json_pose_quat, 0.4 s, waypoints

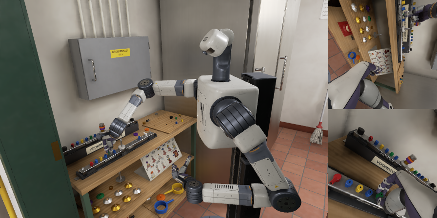R 613 -200 57, 4 -5 -100, 64 -77 6, 6, tips 14 35 123, 25 55 125, 7 58 125, -10 43 56, -22 42 51. L 214 -46 53, -29 -92 25, -64 38 66, 96, tips 15 12 123, 21 -106 124, 4 -106 125, -13 -107 122, -28 -104 102. Base. Camera 330 808 662, -4 -94 -34, -100 6 -4
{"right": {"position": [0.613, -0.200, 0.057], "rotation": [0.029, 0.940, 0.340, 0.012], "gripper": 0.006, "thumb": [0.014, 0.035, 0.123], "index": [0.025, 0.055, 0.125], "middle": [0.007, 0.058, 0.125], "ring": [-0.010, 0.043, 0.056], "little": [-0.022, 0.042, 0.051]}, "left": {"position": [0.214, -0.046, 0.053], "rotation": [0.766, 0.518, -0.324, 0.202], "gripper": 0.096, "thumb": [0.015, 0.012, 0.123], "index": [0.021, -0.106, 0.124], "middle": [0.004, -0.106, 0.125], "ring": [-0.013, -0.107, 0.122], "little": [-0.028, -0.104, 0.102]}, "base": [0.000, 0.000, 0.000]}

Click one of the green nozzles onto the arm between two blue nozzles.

{"right": {"position": [0.611, -0.197, 0.045], "rotation": [0.076, 0.937, 0.341, 0.025], "gripper": 0.000, "thumb": [0.017, 0.052, 0.117], "index": [0.022, 0.045, 0.121], "middle": [0.006, 0.046, 0.120]}, "left": {"position": [0.215, -0.046, 0.053], "rotation": [0.766, 0.518, -0.323, 0.201]}}
